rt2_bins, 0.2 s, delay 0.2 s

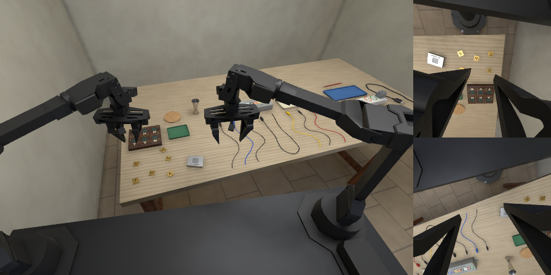R 264 -136 283, -7 0 -100, -2 100 0, 66. L 329 177 261, 1 3 -100, 13 99 4, 36. Camera -127 -11 708, 69 -9 -72, -14 -99 0

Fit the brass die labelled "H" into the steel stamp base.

0 127 116 130 128 128 128 0 146 122 107 124 122 107 116
